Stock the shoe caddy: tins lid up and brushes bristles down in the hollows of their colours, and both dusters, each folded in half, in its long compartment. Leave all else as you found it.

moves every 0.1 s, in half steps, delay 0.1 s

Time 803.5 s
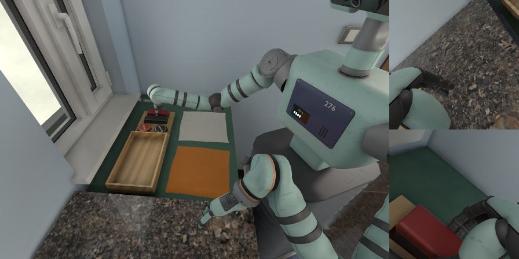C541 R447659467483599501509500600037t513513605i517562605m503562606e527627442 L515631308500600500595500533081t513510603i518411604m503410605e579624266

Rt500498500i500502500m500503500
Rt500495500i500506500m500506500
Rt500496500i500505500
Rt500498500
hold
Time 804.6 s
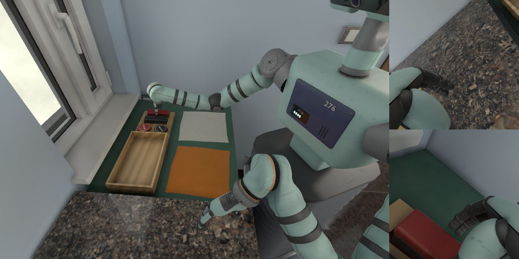C541 R448655467483599501508500600047t513509605i518569605m503569606e527627442 L515631308500600500595500533081t513510603i518411604m503410605e579624266

R523430475499466498500e518512509
R533450468500456496500e530518516
R537476462502448495500e540524522
R538492459502446495500e546524529
R538496461502444495500
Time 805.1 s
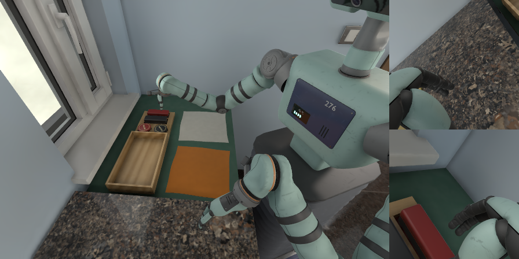C541 R455643459487599496470500596047t513509605i518569605m503569606e534632445 L516631308500600500595500533081t513510603i518411604m503410605e579624266

R537496462502444495500
R536494460500444496500
R538494459500446496500
R539496458503446496500e538498541
R539496458503444496500
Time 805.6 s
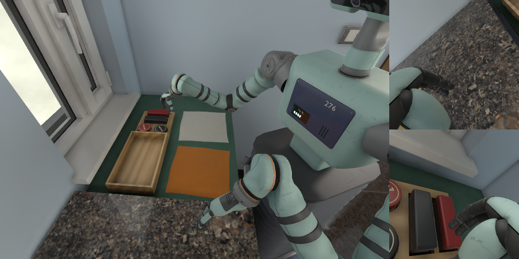C541 R465643448494600493427500568047t513509605i518569605m503569606e546636453 L515631308500600500595500533081t513510603i518411604m503410605e579624266

R538496459503444496500
R538496459503444496500
R538496459503444496500
R538496459504444498500
R539496458504444498500
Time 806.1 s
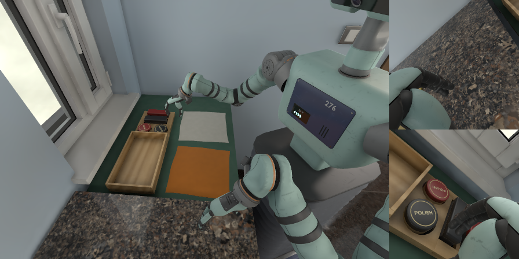C541 R475642437499600496402500522047t513509605i518569605m503569606e555634464 L515631308500600500595500533081t513510603i518411604m503410605e579624266

R539496458504446498500
R538496459503448501500
R530496467503456501500
R524496477502468499500
R513496487499482498500
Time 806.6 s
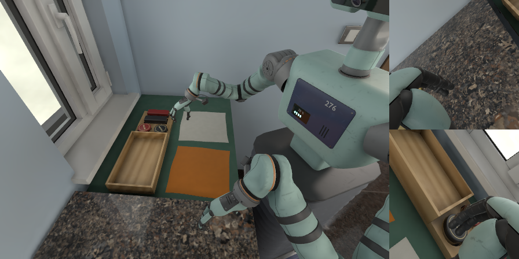C541 R484642427500600500403500476047t513509605i518569605m503569606e560631470 L515631308500600500595500533081t513510603i518411604m503410605e579624266

hold
hold
hold
B500499496
B500497484
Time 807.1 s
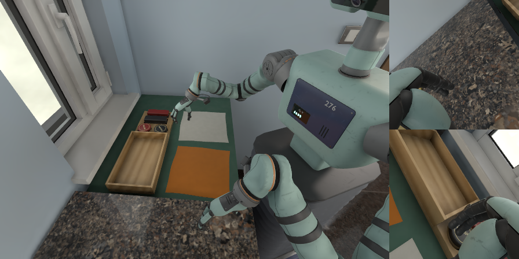C541 R485641426501600500404501471047t513509605i518569605m503569606e561630471 L515631308500600500595500532081t513510603i518411604m503410605e579624266

B499495467
B498493452
B498491442
B498490436
B498489435
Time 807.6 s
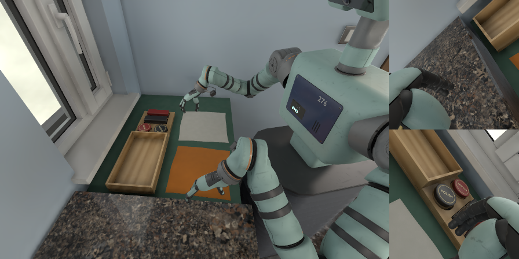C541 R496641449501600500401501487047t513509605i518569605m503569606e575630479 L506631327500600500599500517081t513510603i518411604m503410605e565624274

B498490439
B498492449
B499494462
B499497478
hold
